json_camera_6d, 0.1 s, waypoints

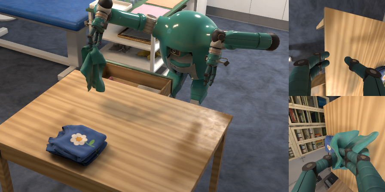R -258 -241 1980, -27 95 -18, 30 26 92, 0, tips 0 -6 143, 12 7 145, -12 7 145. L 316 -68 2038, -21 96 19, -40 9 -91, 35, tips 0 27 146, 12 -26 147, -12 -25 147. Base. Camera 1978, 2 -84 -55
{"right": {"position": [-0.258, -0.241, 1.980], "rotation": [-0.914, -0.200, 0.353, 0.299, 0.257, 0.919], "gripper": 0.000, "thumb": [0.000, -0.006, 0.143], "index": [0.012, 0.007, 0.145], "middle": [-0.012, 0.007, 0.145]}, "left": {"position": [0.316, -0.068, 2.038], "rotation": [0.889, 0.269, -0.370, -0.405, 0.086, -0.910], "gripper": 0.035, "thumb": [0.000, 0.027, 0.146], "index": [0.012, -0.026, 0.147], "middle": [-0.012, -0.025, 0.147]}, "base": [0.000, 0.000, 0.000]}

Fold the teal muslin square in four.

{"right": {"position": [-0.197, -0.281, 1.954], "rotation": [-0.903, -0.232, 0.362, 0.304, 0.251, 0.919], "gripper": 0.000, "thumb": [0.000, 0.003, 0.139], "index": [0.012, -0.001, 0.142], "middle": [-0.012, 0.001, 0.141]}, "left": {"position": [0.316, -0.068, 2.038], "rotation": [0.894, 0.265, -0.362, -0.397, 0.089, -0.914], "gripper": 0.035, "thumb": [0.000, 0.027, 0.146], "index": [0.012, -0.025, 0.146], "middle": [-0.012, -0.025, 0.147]}, "base": [-0.001, 0.000, 0.000]}
